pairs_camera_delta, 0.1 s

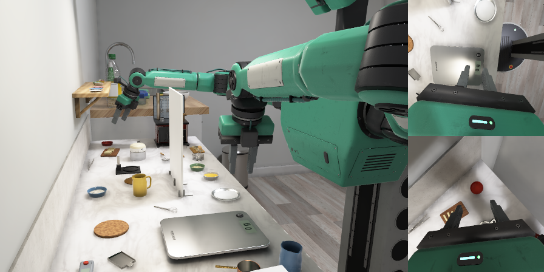R -373 -74 1503, -45 82 36, 32 -23 92, 68. L 85 71 775, -5 88 47, 99 -1 12, 30. Base. Camera 405, 1 -97 -23

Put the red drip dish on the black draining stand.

R: position x=-30 y=+36 z=+23 rotation rx=+0.4 ry=+3.1 rz=+2.2 | L: position x=+0 y=+0 z=+0 | base forward=+0 left=+0 turn_left=+0.0
